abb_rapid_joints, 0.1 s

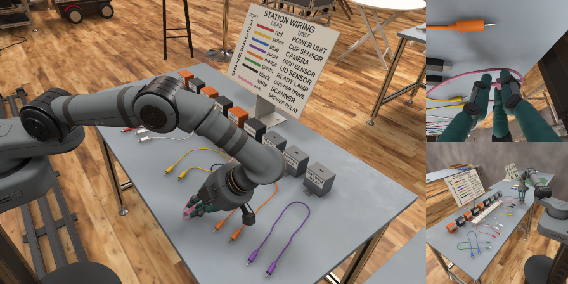R joints 23 27 67 58 -28 110 125, 438 -282 48, -27 53 -80, -59 -75 -30, 16. Torso joints 755. Base. Camera 178 -742 694, 45 64 -62, 82 -57 0
MoveAbsJ [23.4,26.8,67.3,57.8,-28.3,110.5,124.7], vmax, fine, tool0;
g_MoveTo 16.2;
Set_torso [754.5];
Set_base [0.0,0.0,0.0];

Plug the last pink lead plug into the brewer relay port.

MoveAbsJ [22.1,28.3,70.1,57.4,-26.3,106.0,125.9], vmax, fine, tool0;
g_MoveTo 0.0;
